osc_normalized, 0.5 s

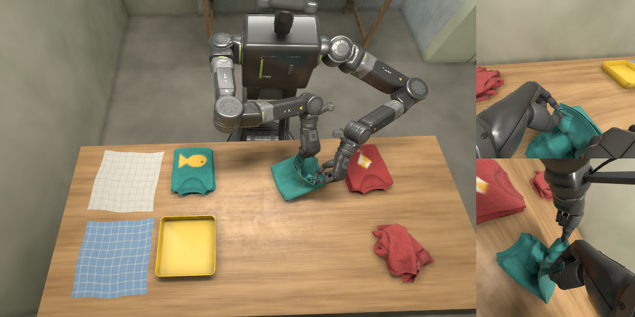R 372 120 135, 9 -21 -97, 92 40 0, 0, tips 15 39 124, 16 55 125, 7 45 63, -10 43 56, -22 42 51. L 474 165 135, 10 -62 -78, -99 -15 0, 0, tips 16 -39 123, 17 -56 124, 7 -45 63, -10 -43 56, -22 -42 51. Base. Camera 836 -125 1074, -42 -2 -91, -3 100 -1

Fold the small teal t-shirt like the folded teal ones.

[-0.054, 0.130, -0.153, -0.072, -0.042, -0.002, 0.99, 0.000, 0.000, 0.000, 0.000, 0.000, 0.000, 0.000, 0.000, 0.000, 0.000, 0.000, 0.000, 0.000, 0.000, 0.000, -0.053, 0.127, -0.157, -0.068, -0.014, -0.001, 1.00, 0.000, 0.000, 0.000, 0.000, 0.000, 0.000, 0.000, 0.000, 0.000, 0.000, 0.000, 0.000, 0.000, 0.000, 0.000, 0.000, 0.000, 0.000]
